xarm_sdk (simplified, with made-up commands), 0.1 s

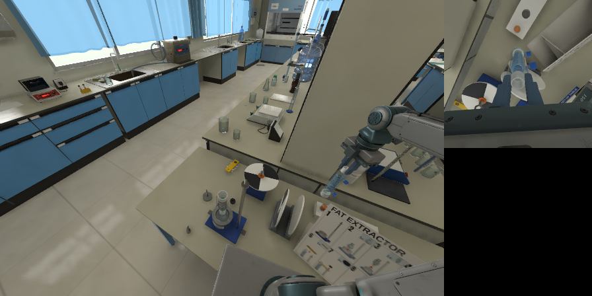R 516 -150 396, 0 -1 -100, -89 -45 0, 21. Base. Camera 3 178 843, 70 25 -67, 34 -94 0
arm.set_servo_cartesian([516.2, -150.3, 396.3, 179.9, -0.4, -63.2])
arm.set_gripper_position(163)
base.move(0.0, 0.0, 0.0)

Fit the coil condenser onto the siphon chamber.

arm.set_servo_cartesian([502.1, -98.2, 423.1, 180.0, -0.2, -46.0])
arm.set_gripper_position(1)
